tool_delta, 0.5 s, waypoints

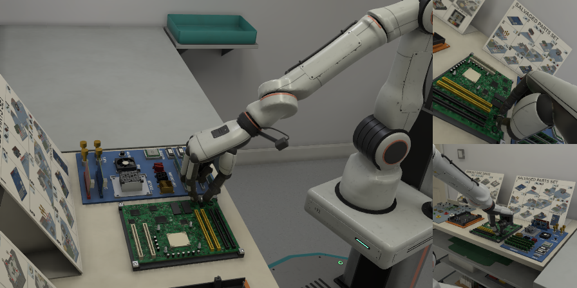R 44 749 1067, -11 99 -4, -97 -11 -23, 0, tips 21 52 177, 23 82 178, 9 62 106, -14 57 94, -30 55 84. Base. Camera 791, 5 49 87, 99 -11 0

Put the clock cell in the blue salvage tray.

R500500500500500500501t500500500i500500500m499500500r500501499l500500500 B500500500
